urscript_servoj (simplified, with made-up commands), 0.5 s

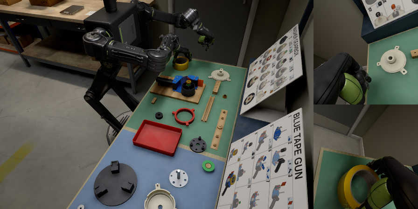R joints 81 -1 -100 100 50 -57 54, 349 193 38, 0 -1 -100, 51 86 0, 96, tips 15 -17 121, 21 107 124, 4 101 125, -12 96 121, -27 92 108. L joints 61 36 -49 115 35 -113 73, 504 196 153, 0 -1 -100, -91 -41 0, 0, tips 21 -44 80, 17 -48 125, 6 -44 74, -10 -40 66, -22 -38 60. Torso joints 432. Base. Camera 712 -921 799, -33 63 -70, 92 40 -7
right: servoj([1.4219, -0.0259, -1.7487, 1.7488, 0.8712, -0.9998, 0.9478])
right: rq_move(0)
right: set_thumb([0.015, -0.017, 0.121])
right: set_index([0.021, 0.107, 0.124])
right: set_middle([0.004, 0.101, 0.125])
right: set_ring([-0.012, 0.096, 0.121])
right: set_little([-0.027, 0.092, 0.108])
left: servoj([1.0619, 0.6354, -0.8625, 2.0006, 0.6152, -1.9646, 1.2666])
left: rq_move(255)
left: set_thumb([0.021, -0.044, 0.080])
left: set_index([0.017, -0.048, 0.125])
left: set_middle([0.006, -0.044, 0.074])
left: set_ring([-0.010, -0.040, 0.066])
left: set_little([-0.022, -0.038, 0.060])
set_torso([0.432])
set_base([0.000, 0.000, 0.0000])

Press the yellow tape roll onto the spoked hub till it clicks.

right: servoj([1.4567, -0.0226, -1.7149, 1.7656, 0.9191, -1.0271, 0.9344])
right: rq_move(25)
right: set_thumb([0.016, 0.019, 0.126])
right: set_index([0.021, 0.088, 0.129])
right: set_middle([0.004, 0.091, 0.126])
right: set_ring([-0.012, 0.099, 0.121])
right: set_little([-0.028, 0.099, 0.105])
left: servoj([1.0620, 0.6356, -0.8623, 2.0015, 0.6154, -1.9651, 1.2668])
left: set_thumb([0.022, -0.044, 0.081])
left: set_middle([0.006, -0.044, 0.075])
left: set_ring([-0.010, -0.040, 0.067])
left: set_little([-0.022, -0.039, 0.060])
set_base([0.000, 0.000, -0.0004])
